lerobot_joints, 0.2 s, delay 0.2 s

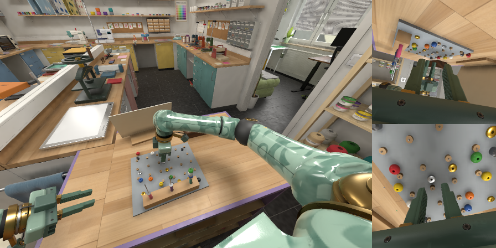R joints 68 26 -72 93 101 -104 16, 488 -83 64, 2 16 -99, -98 21 1, 25. L joints 90 73 -114 119 -55 27 102, 403 185 111, 21 -79 -57, 97 26 -1, 30. Torso joints 356. Base. Head -25 41. Camera 137 -36 551, 69 -32 -65, -43 -90 0
{"right_j1.pos": 68.2, "right_j2.pos": 26.5, "right_j3.pos": -72.4, "right_j4.pos": 92.7, "right_j5.pos": 101.3, "right_j6.pos": -104.2, "right_j7.pos": 15.9, "right_grip.pos": 23, "left_j1.pos": 89.8, "left_j2.pos": 72.6, "left_j3.pos": -114.3, "left_j4.pos": 119.0, "left_j5.pos": -54.8, "left_j6.pos": 27.0, "left_j7.pos": 101.6, "left_grip.pos": 27, "t1.pos": 356.1, "forward.pos": 0.0, "left.pos": 0.0, "turn_left.pos": 0.0, "pan.pos": -25.2, "tilt.pos": 40.6}

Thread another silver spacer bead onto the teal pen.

{"right_j1.pos": 66.7, "right_j2.pos": 26.0, "right_j3.pos": -71.9, "right_j4.pos": 91.0, "right_j5.pos": 99.5, "right_j6.pos": -102.4, "right_j7.pos": 12.1, "right_grip.pos": 23, "left_j1.pos": 89.8, "left_j2.pos": 72.6, "left_j3.pos": -114.2, "left_j4.pos": 118.9, "left_j5.pos": -54.7, "left_j6.pos": 27.1, "left_j7.pos": 101.5, "left_grip.pos": 27, "t1.pos": 356.1, "forward.pos": 0.0, "left.pos": -0.1, "turn_left.pos": 0.0, "pan.pos": -25.2, "tilt.pos": 40.6}
